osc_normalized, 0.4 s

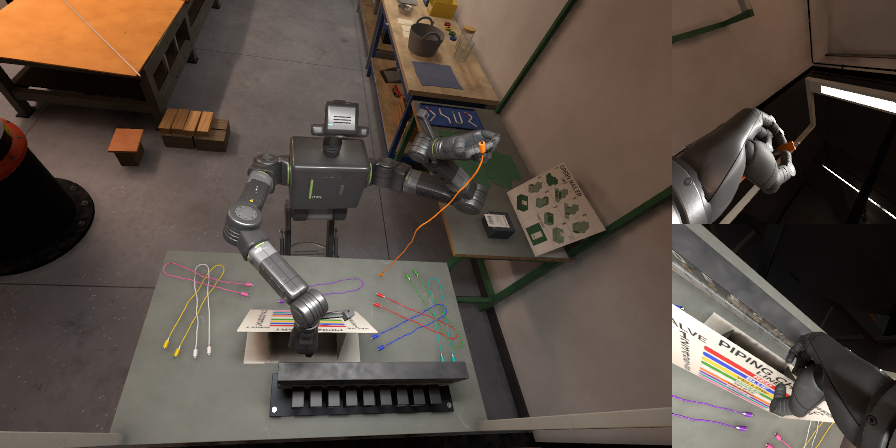R 573 -106 1112, -48 4 -88, 87 -8 -48, 21, tips 16 21 106, 17 71 107, 6 43 74, -10 40 66, -21 39 59. L 325 286 1619, 90 -17 41, 5 -88 -48, 2, tips 18 -34 106, 20 -57 108, 6 -46 63, -10 -43 56, -22 -42 51. Base. Camera 819 -197 2057, -55 19 -81, 12 98 15

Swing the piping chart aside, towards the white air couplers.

[-0.056, 0.007, -0.104, 0.012, 0.001, 0.002, 0.56, 0.000, 0.002, 0.001, 0.000, 0.013, 0.002, 0.000, 0.002, 0.003, 0.001, 0.000, -0.002, -0.002, 0.000, 0.004, -0.001, 0.002, 0.000, 0.000, 0.000, 0.000, 1.00, 0.000, 0.000, 0.000, 0.000, 0.000, 0.000, 0.000, 0.000, 0.000, 0.000, 0.000, 0.000, 0.000, 0.000, 0.000, 0.000, 0.000, 0.000]
